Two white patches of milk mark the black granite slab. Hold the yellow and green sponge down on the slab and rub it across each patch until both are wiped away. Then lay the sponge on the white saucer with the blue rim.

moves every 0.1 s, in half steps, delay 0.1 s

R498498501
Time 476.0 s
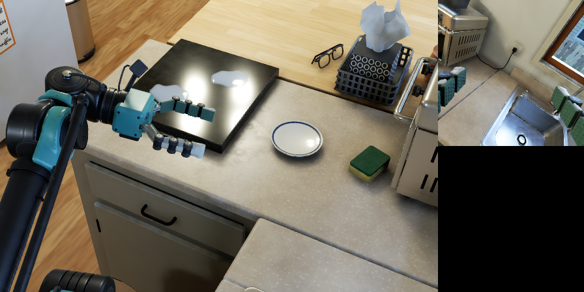C544 R494663429597520483488476404116

R510508509503502501500
R528522524503506503500
R547534538506510504500
R560544550508514505500
R566552556509514507500
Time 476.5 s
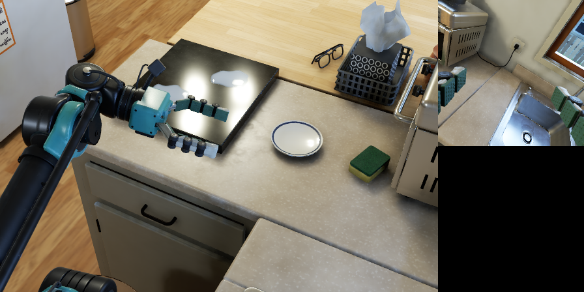C544 R501669435595522478483479404116

R570554561509514507500
R572554560510514509500
R572554560510516509500
R570554561512516508500
R571556563512514508500
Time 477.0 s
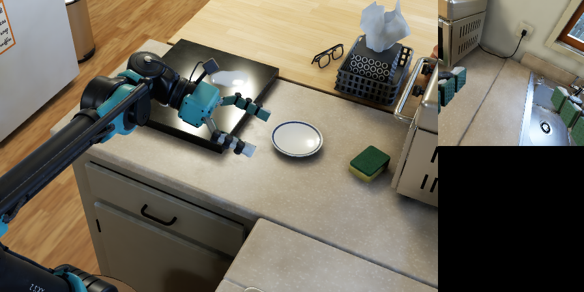C544 R521684451589530466469486406116

R573556562510514509500
R572554560509514507500
R572554560511514507500
R570554561512514508500
R570554561510516509500
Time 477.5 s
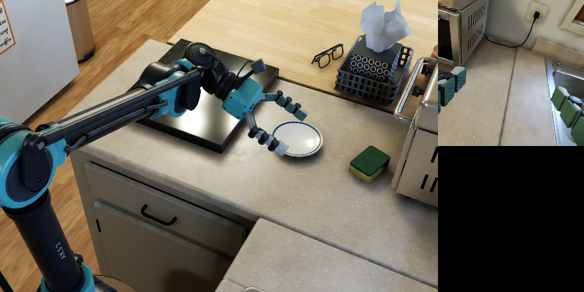C544 R541699467582539457457492410116

R570554559510516509500
R571554558511514507500
R571552558511514507500
R570552559509514507500
R570554559509514507500
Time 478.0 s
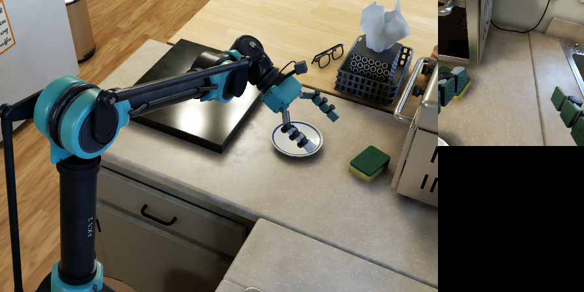C544 R560714483571549450444496417116

R570554559511514507500
R570552559512516508500
R570550559510514509500
R569550557509514507500
R560546550508512505500
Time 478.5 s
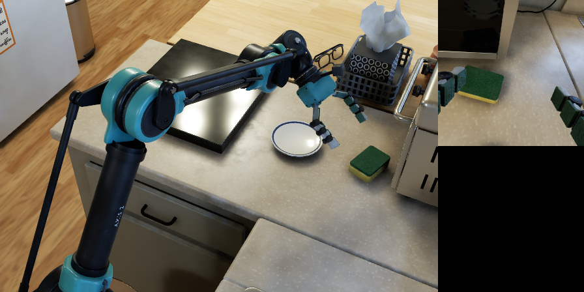C544 R580730499560558445433498426116

R549538544508510503500
R531522527505506502500
R512506510
hold
R496494500
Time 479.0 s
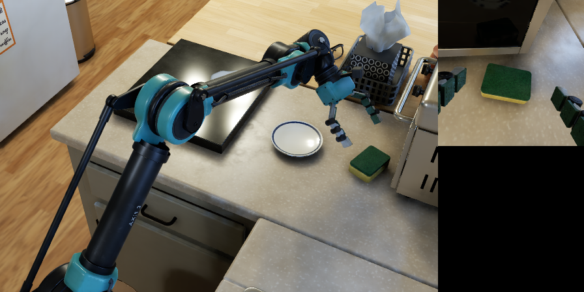C544 R589737507554562443428499431116

hold
hold
hold
R495492498
hold
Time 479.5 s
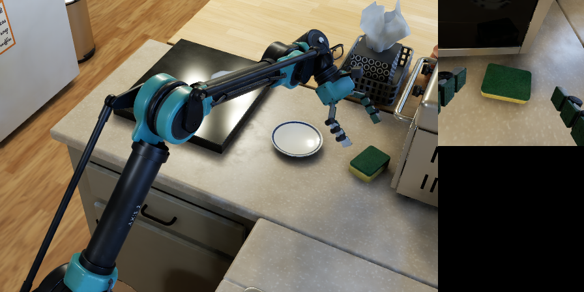C544 R589737507554562444428500430116

hold
hold
R505512492
R513530484
R517544478502502499500
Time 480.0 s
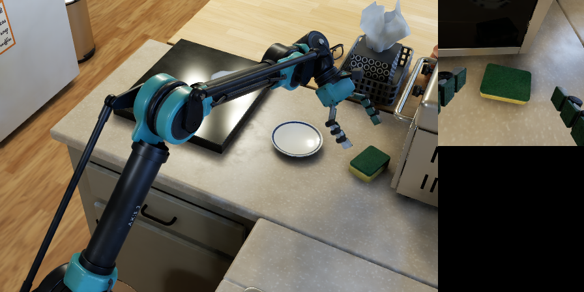C544 R590739506554562444428500430116

R516548479
R514548482
R513542484
R510534488
R507526491500500500500
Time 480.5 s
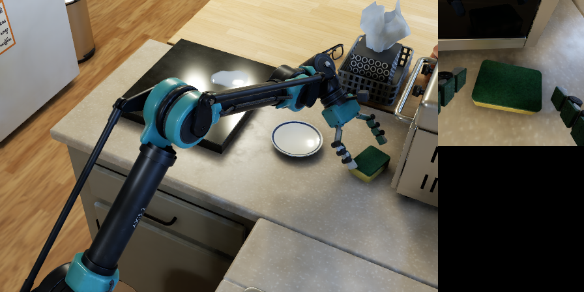C544 R595752501554563444428500431116

R502514495
hold
hold
R496496500500500500460
hold
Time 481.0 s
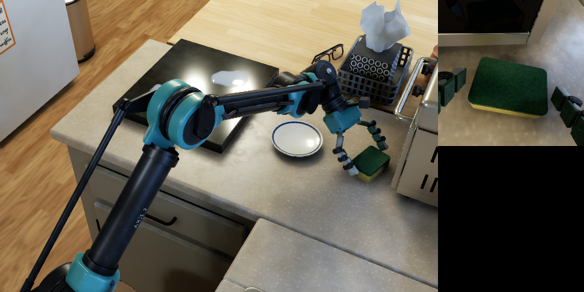C544 R596755501554563444428500431116

R497496499
hold
hold
hold
hold
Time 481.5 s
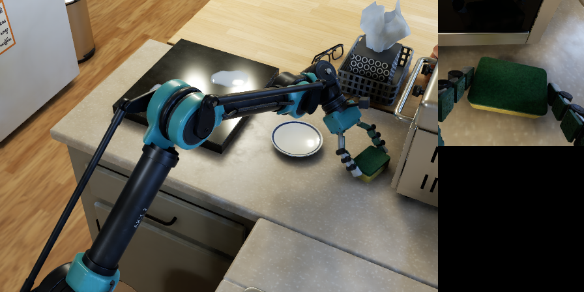C544 R595755501554563444428500431094

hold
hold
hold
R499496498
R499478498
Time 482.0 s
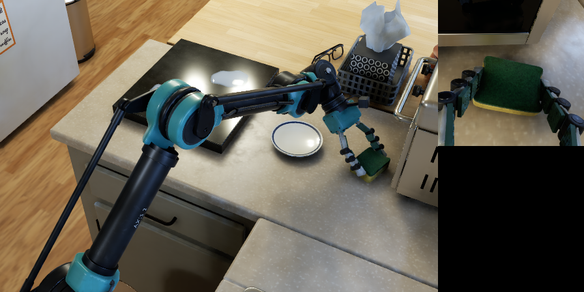C544 R595755501554562444428500431078

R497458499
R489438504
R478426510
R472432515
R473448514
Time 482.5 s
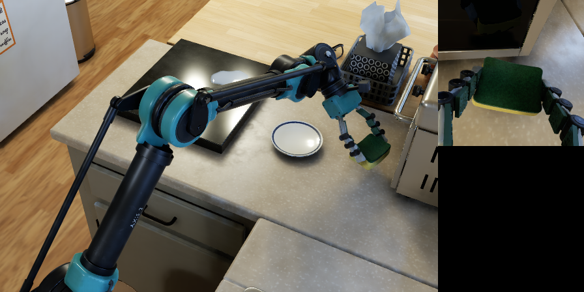C544 R593742502554563444428500431081

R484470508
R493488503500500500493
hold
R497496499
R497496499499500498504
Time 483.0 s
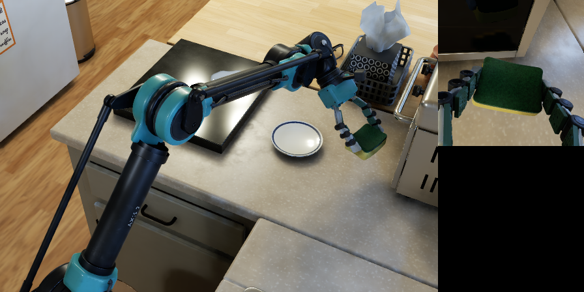C544 R590737504554563444428500431081

hold
R497496499500500500500
hold
hold
R478490515500486500500
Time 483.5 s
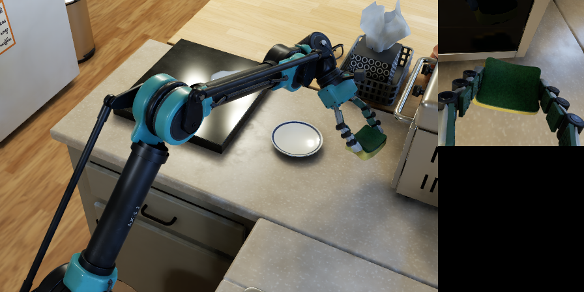C544 R590737504554563444428500431076

R456486532500472500500
R440482540500466500500
R440482540500466500500
R441482542502464499500
R441484542502462499500
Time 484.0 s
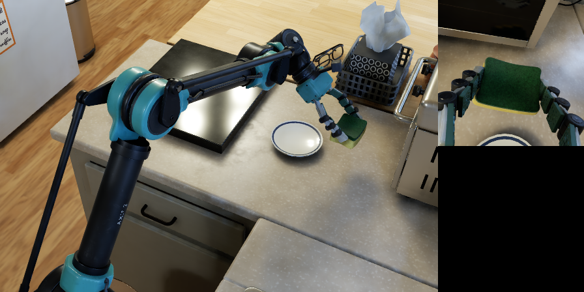C544 R578734513567562459448500415077

R438486541500464500500
R439488542500464500500
R439490542501464502500
R441492542501464502500
R439492542500464500500
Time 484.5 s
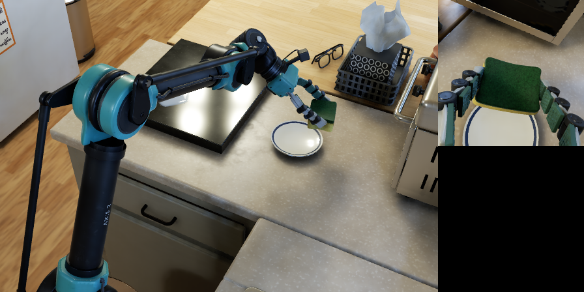C544 R562731525576563484479499402077

R439494542502464499500
R439496542503462501500
R441496542501462502500
R439498542500464500500
R439500542500464500500
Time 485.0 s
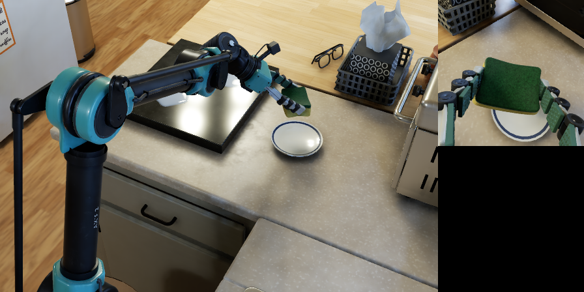C544 R546731537577562510513500401077

R439502542501464502500
R438502541501462502500
R439504542500462500500
R439504542502464499500
R439506542501464502500
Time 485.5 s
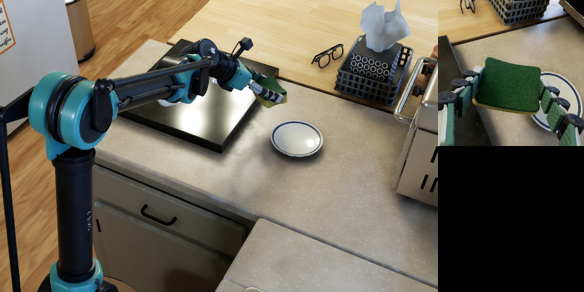C544 R530732548570562535545499411077

R438508541501462502500
R438510541501462502500
R440512540501464502500
R446510538500466500500
R453508533500470500500
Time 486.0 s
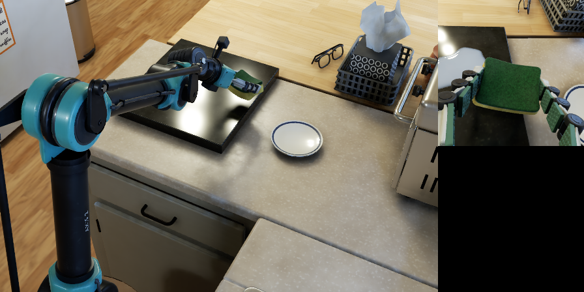C544 R514736560554562556572499431077

R471504520501482502500
hold
hold
hold
hold
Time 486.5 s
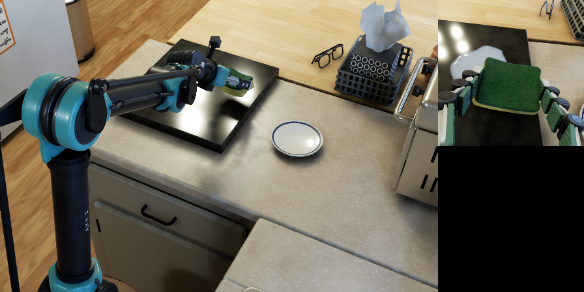C544 R509737563548562562579500439077

hold
R500500500
R502500499
R501500497
hold
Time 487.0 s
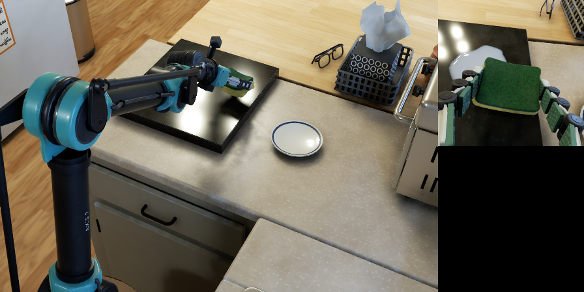C544 R509737563548563562579500439077

hold
hold
R485510510
R472524521
R474534521
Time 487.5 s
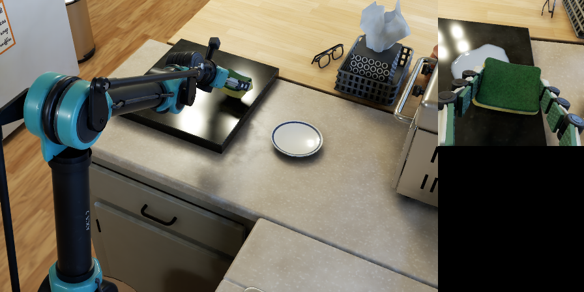C544 R507739565548563562579500439077

R486536514
R505526524
R522514536
R537504548
R542500555
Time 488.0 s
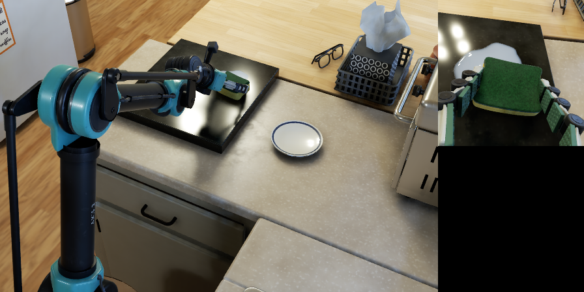C544 R508746572548562562579500439077

R545500558
R543498556
R531498559
R511498562
R480498559
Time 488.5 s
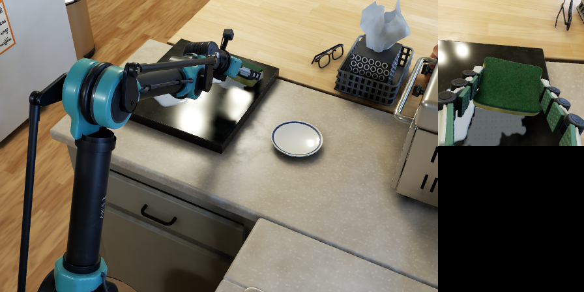C544 R518746588548563561579500439077

R454498548
R439498525
R436498501
R440498472
R449498451
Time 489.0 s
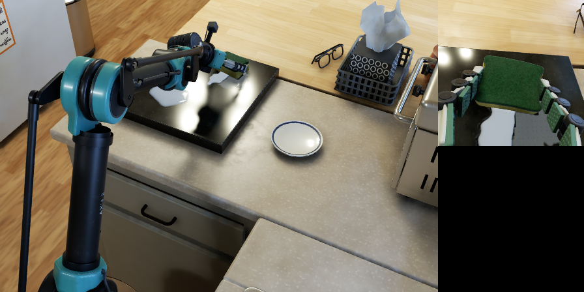C544 R506746595548562562579500439077

R451498439
R453498439
R451498439
R448498443498498501500
R443498451498496501500
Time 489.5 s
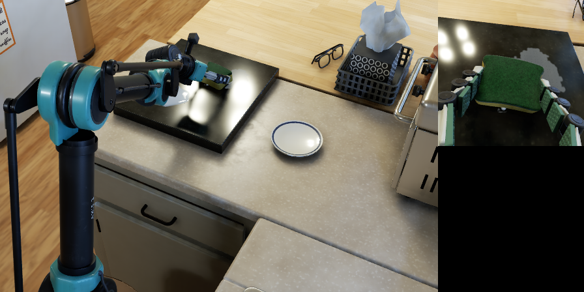C544 R493746580548562562579500439077

R439498457500494500500
R435498458500494500500
R438498455498494501500
R444498449
R450498442
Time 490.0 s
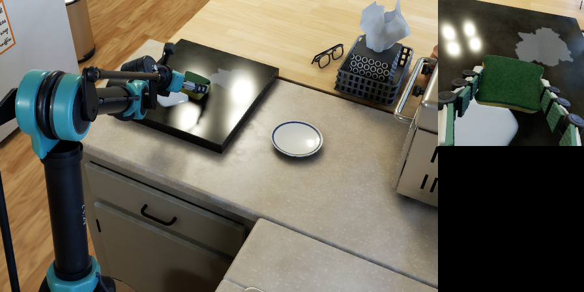C544 R477746569545562564582499443077

R456498440501500502500
R458500439
R456500440
R453498445
R444498472
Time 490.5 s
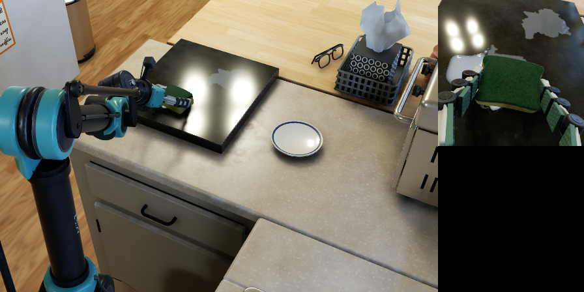C544 R465746554545562564582500443077

R436500501
R437500526
R445498540
R467498553
R494498562
